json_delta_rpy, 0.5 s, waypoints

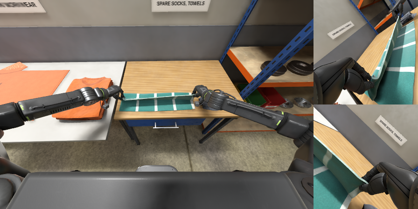R 553 -237 898, 34 6 -94, 93 14 34, 0, tips 14 33 105, 23 41 105, 6 40 106, -8 36 47, -18 35 42. L 542 216 896, 26 -20 -94, -75 57 -33, 0, tips 17 -26 105, 20 -41 105, 5 -36 104, -9 -36 47, -19 -35 43. Base. Head 0 55. Camera 125 0 1403, 57 0 -82, 0 -100 0

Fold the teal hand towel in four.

{"right": {"position": {"x": -22.3, "y": -1.2, "z": -45.9}, "rotation": {"roll": 0.1, "pitch": -0.1, "yaw": 0.2}, "thumb": {"thumb_x": 1.3, "thumb_y": 25.8, "thumb_z": -12.1}, "index": {"index_x": -7.0, "index_y": -12.2, "index_z": -5.1}, "middle": {"middle_x": -2.2, "middle_y": -11.6, "middle_z": -7.3}, "ring": {"ring_x": -0.5, "ring_y": -0.5, "ring_z": 0.5}, "little": {"little_x": 0.6, "little_y": -0.8, "little_z": 0.7}}, "left": {"position": {"x": -22.6, "y": -0.6, "z": -45.5}, "rotation": {"roll": -0.3, "pitch": -0.7, "yaw": 0.0}, "thumb": {"thumb_x": -1.8, "thumb_y": -24.9, "thumb_z": -10.1}, "index": {"index_x": -4.5, "index_y": 12.6, "index_z": -5.9}, "middle": {"middle_x": -1.9, "middle_y": 7.3, "middle_z": -5.2}, "ring": {"ring_x": -0.2, "ring_y": -0.2, "ring_z": -0.2}, "little": {"little_x": 0.3, "little_y": 0.0, "little_z": 0.0}}, "head": {"pan": -0.2, "tilt": 0.0}}
